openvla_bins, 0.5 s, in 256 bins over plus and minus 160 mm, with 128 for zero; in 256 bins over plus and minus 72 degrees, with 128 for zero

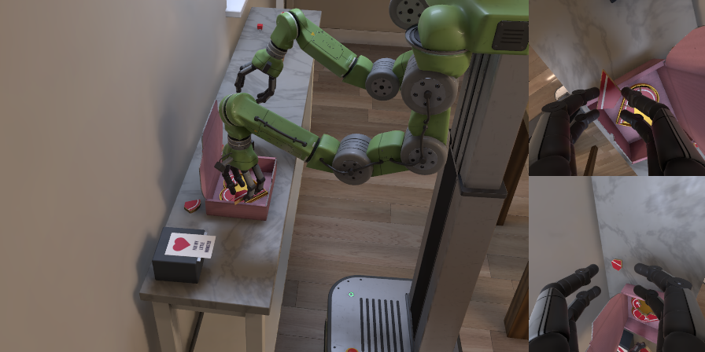R -44 -259 1834, -49 68 55, 86 48 16, 50, tips 18 -33 147, 18 33 147, -18 33 147, -18 -33 146. L -62 33 1611, 1 77 63, -77 -40 50, 29, tips 18 13 151, 18 -32 146, -18 -34 146, -18 13 147. Base. Camera 1154, 0 -77 -64

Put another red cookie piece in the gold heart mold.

128 128 128 128 128 128 102 128 128 128 128 128 128 128 128 128 128 128 128 129 106 156 128 80 88 29 128 128 128 128 128 128 128 128 128 128 128 128 128 128 128
